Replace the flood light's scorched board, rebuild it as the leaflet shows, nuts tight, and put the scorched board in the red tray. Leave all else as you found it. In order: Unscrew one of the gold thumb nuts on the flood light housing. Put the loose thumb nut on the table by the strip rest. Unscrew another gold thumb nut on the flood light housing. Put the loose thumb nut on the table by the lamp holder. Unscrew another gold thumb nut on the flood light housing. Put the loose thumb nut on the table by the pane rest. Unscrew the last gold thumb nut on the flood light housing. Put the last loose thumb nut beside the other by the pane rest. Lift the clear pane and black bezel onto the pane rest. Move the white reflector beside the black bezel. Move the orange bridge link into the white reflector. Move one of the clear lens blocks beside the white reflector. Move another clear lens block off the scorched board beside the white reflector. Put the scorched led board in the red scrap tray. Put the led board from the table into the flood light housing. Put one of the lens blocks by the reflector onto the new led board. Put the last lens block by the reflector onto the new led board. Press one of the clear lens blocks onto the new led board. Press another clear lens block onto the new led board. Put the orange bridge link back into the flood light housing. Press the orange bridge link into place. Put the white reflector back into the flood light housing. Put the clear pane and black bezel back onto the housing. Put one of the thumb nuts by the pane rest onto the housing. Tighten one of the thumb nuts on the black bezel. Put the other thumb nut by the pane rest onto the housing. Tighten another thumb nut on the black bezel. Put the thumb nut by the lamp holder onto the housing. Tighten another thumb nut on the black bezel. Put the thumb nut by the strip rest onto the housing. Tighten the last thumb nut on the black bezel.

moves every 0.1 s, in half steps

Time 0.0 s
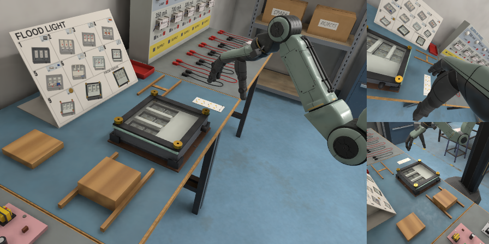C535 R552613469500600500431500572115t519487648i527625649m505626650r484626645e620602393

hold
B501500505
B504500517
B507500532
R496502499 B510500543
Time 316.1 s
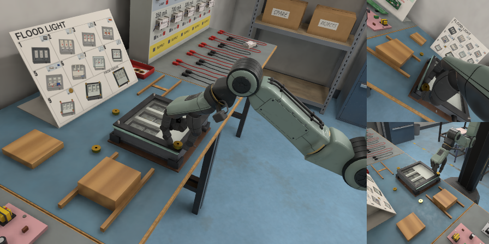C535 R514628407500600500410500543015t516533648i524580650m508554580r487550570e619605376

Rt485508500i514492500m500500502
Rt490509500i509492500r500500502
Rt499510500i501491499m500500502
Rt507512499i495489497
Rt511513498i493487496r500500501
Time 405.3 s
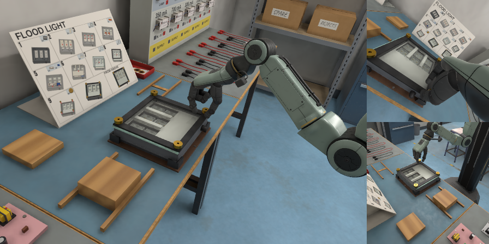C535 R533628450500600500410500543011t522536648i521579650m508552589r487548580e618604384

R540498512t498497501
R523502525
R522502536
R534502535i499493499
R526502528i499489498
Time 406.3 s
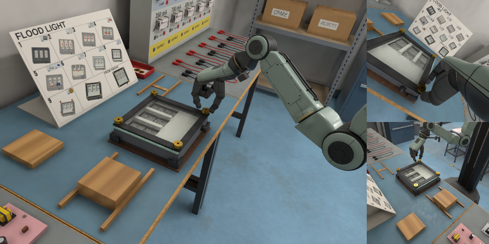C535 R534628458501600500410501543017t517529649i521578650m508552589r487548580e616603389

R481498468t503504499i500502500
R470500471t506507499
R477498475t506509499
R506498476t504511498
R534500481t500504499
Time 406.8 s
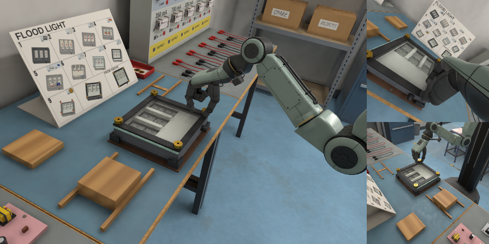C535 R531628451500600500410500543013t521534648i521580650m508552589r487548580e617604386

R548500496t499499500
R540500512t498497501
R524502527
R522502536i499497500
R533502533i499492499
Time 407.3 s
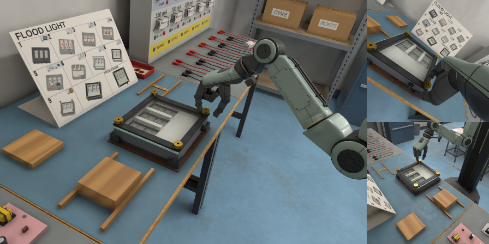C535 R539628454499600500410499543019t520533649i521588651m508552589r487548580e620604385

R526502528i499489499
R494500524i501487498
R463500516
R451500503i500501500
R460500488
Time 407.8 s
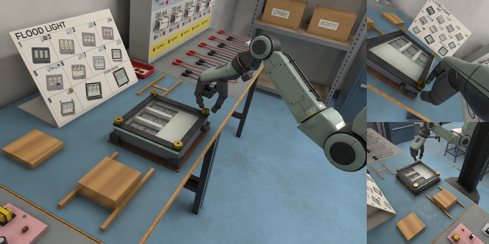C535 R536628459500600500410500543013t520532649i521577649m508552589r487548580e616603389

R477498475
R481498468
R469500469t506506499
R476500473t507509499
R506500476t505511498
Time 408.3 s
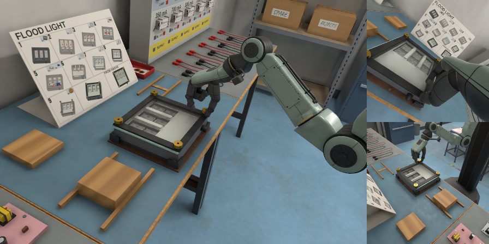C535 R530628452500600500410500543019t519527649i521579650m508552589r487548580e615604387

R537500482t501505499
R548500496t499499500
R540500512t498497501
R524500527
R522502536
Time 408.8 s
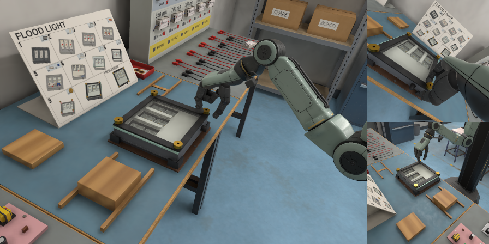C535 R538627451499600500409499543017t520533649i521586651m508552589r487548580e620605384

R534502535
R526500528i499489498
R494500524i500487498
R474500519i500493499
Ri500501500
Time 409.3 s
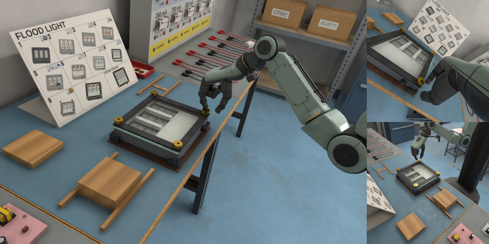C535 R540628459500600500410500543013t520532649i521576650m508552589r487548580e618604388

hold
R502498499
hold
hold
Ri500501500
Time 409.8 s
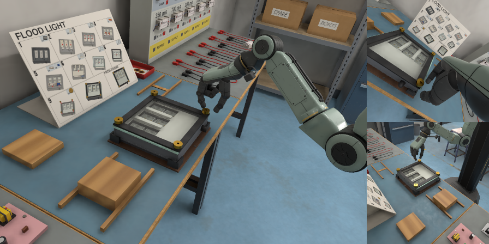C535 R539628459500600500410500543014t520532649i521579650m508552589r487548580e618604388

R498502501
hold
hold
R481500497
R463500491
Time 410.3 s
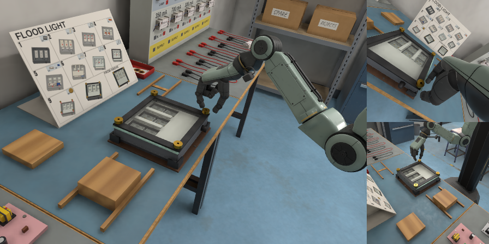C535 R537628459500600500410500543015t520532649i521579650m508552589r487548580e617604389

R466500480
R478498471
R475500467t505506499
R470500471t507510499
R491500473t506513498
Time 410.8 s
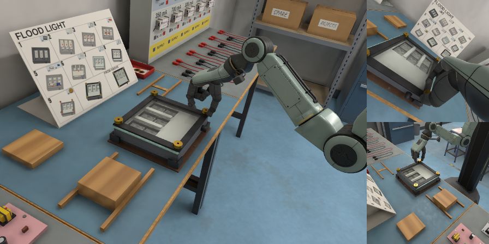C535 R530628452500600500410500543020t519526650i521579650m508552589r487548580e615603388

R523500477t503511498
R543500489t500502500
R547500504t499498500
R534500520t498497501
R518500530
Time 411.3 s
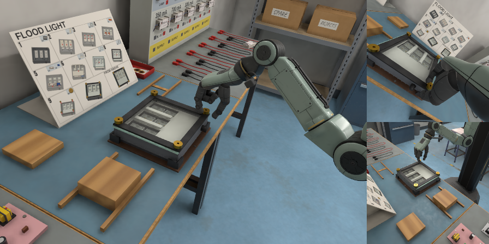C535 R538628451499600500410499543015t520534648i521584651m508552589r487548580e620605383

R526502535i499495499
R533502531t500499500i499491499
R511502526i500488499
R476500521i501489499
R455500510i500498500
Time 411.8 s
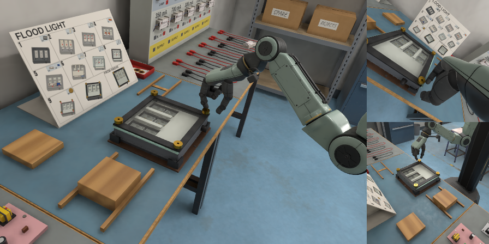C535 R540628459500600500410500543013t520532649i521577650m508552589r487548580e618604388

R453502496i500503500
R468500481
R482496470
R475498467t505506499
R468500473t507509499
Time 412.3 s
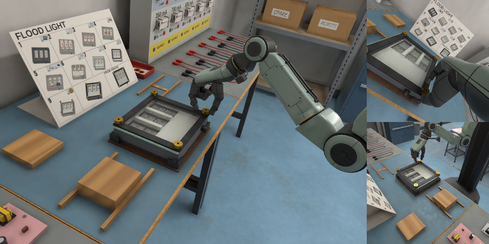C535 R532628454500600500410500543023t516524649i521579650m508552589r487548580e616603388

R490500476t506512499
R523500477t503511498
R544500486t500502500
R546500502t498498500
R532500520t498496501
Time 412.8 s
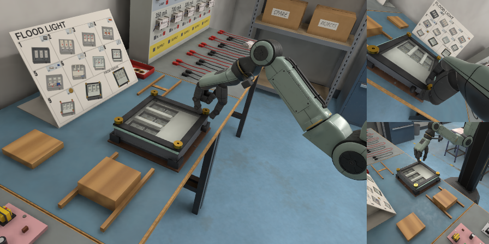C535 R537628450500600500410500543012t521535648i521580650m508552589r487548580e620605383

R519500532
R526502537
R533502531i499491499
R511500526i499489499
R478500518i500490498
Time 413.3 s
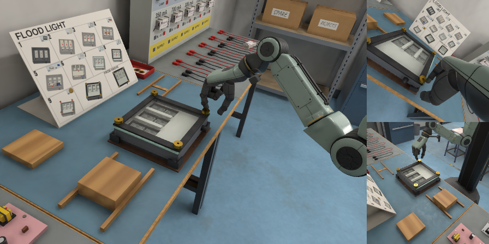C535 R542628458499600500410500543015t520532649i520579650m508552589r487548580e619604386

R465500499i500499500
R466502482i500502500
R474500486
R476498496
R473498493
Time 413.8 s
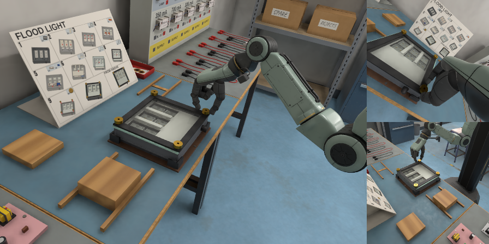C535 R534628456500600500410500543019t517528649i521579650m508552589r487548580e616603388

R472500480t502506499
R475500476t504511498
R484500477t505515498
R515500494t503514498
R547500506t501505499
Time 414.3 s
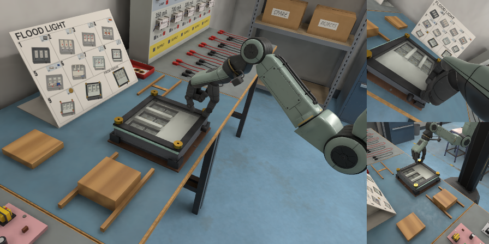C535 R531628452500600500410500543011t521536648i521579650m508552589r487548580e616604387

R551498505t499498500
R535500501t497496501
R527502507t498496501
R526502520
R526502526i500489498
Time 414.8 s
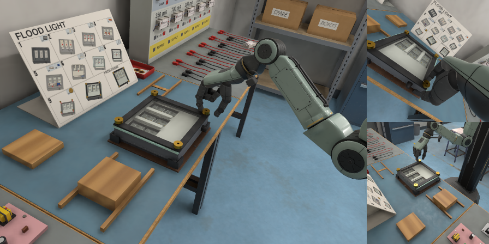C535 R540628454499600500410499543019t520533649i520589651m508552589r487548580e620605384

R523502523i500487498
R513500511i501487498
R502500501
R498500501i500501500
Ri499504501
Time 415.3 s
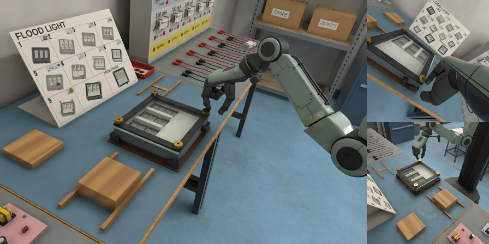C535 R543628457500600500410500543012t520532649i521575649m508552589r487548580e620604386

R496500499i499505501
R474500494
R450500490i500501500
R451500494
R465500499
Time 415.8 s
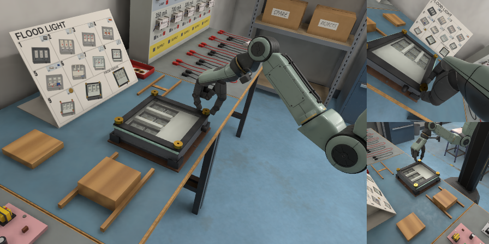C535 R535628456501600500410501543017t519530649i520580650m508552589r487548580e617604388

R473498493
R475500482t503508499
R475500477t505512499
R482500478t506515498
R514500492t504515498
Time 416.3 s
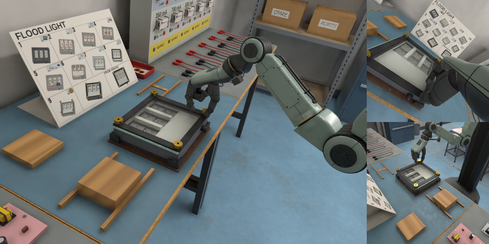C535 R530628452500600500410500543015t520532649i520580650m508552589r487548580e615604387

R547500504t501507499
R551498505t499498500
R535498501t497495501
R525500508
R526502520i500492499
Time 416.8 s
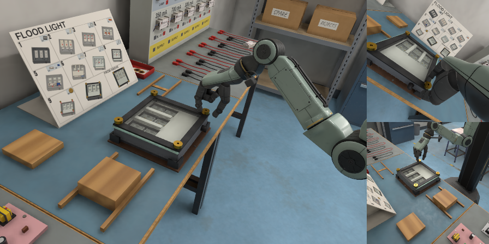C535 R539628452499600500410499543017t520534649i521588651m508552589r487548580e620605384

R528502528t499499500i499489498
R522502527i500485498
R488500509i501486498
R453500494
R448500493i500500499
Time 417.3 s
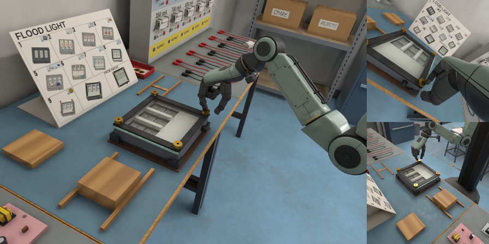C535 R538628457500600500410500544012t519533649i521576650m508552589r487548580e618604387

R460500496i499502500
R473498491i499504501
R475500482t504507499
R475500476t507511499
R481500476t508514498i500502500
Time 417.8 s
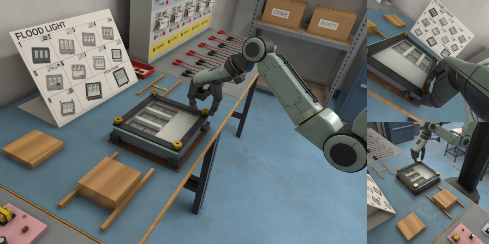C535 R531628453500600500410500543023t516523650i520578650m508552589r487548580e615603388

R512500491t507516498
R545500505t503510498i500501500
R549498506t499501500
R535498501t497498500
R527502507t497495501
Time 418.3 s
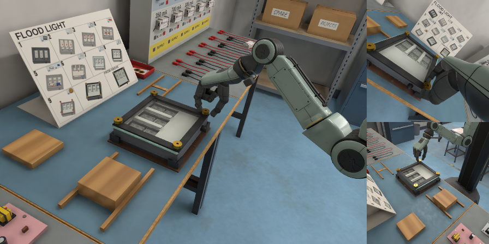C535 R538628452499600500410499543012t522538648i520585651m508552589r487548580e620605384

R526502520t498496501i500492499
R526502528i500489498
R519502524i500486497
R483500507i501488498
R450500492i500496500
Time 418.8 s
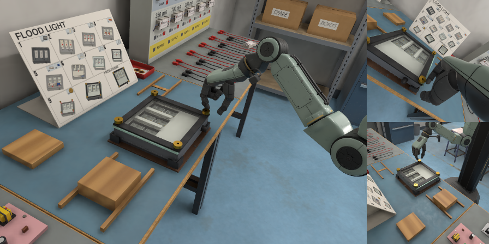C535 R541628457500600500410500543012t520533649i521576649m508552589r487548580e619604386

R448500493i500502501
R462500498
R473498493i500503500
R475500482t503508499
R475500476t506511498
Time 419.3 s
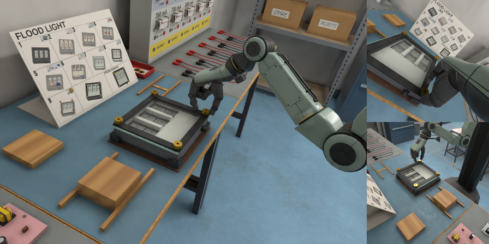C535 R532628455501600500410501543024t514523650i521579650m508552589r487548580e615603388

R481500476t508515498
R512498491t506516498
R545498505t502510498
R549500506t499501500
R535500501t498498500
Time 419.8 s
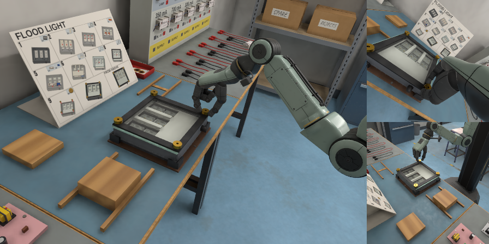C535 R536628452500600500410500543008t523539647i521579650m508552589r487548580e619604385

R527502509t498495501
R526502520t498495501i499493499
R526502528i499489499
R523502525i500486498
R511500512i501488498
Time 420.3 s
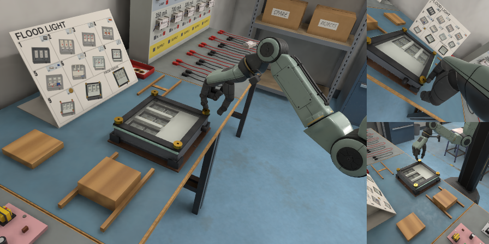C535 R543628457500600500410500543014t520533649i520579650m508552589r487548580e620604385

Ri500497499
Ri500503500
Ri499504501
R502500501i499504501
hold
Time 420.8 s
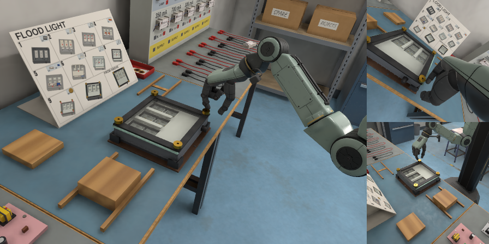C535 R543628458500600500410500543014t520532649i520579650m508552589r487548580e620604386

R490500503i500501500
R471500510
R464500505
R472500489
R484500477
